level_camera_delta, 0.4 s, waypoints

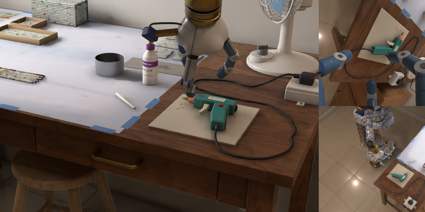R 82 356 928, 5 88 47, 41 -45 79, 65, tips 0 -45 147, 33 19 147, -33 19 147. Camera 1282, 1 42 91, 100 -2 0

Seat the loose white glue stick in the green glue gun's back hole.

R532563580522548526494t500506500i498500500m502500500
